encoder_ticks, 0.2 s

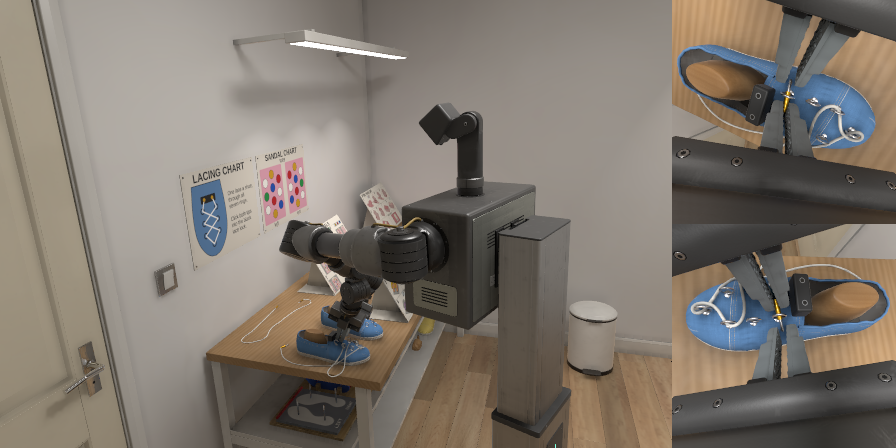R joints 73 23 -108 86 -26 3 29, 535 -15 72, 7 65 -76, 86 35 38, 8. L joints 87 -2 -125 96 -58 -31 -60, 515 26 77, 42 -3 -91, -85 -37 -38, 5. Torso joints 846. Base. Camera -529 1066 852, 68 -69 -25, -72 -69 -7
2876,2312,819,3029,1747,2080,2379,8,3040,2022,631,3146,1388,1692,1360,5,846,0,0,2048

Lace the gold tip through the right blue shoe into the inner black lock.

2867,2305,819,3021,1755,2075,2372,9,3041,2030,631,3152,1399,1687,1350,0,846,0,0,2048
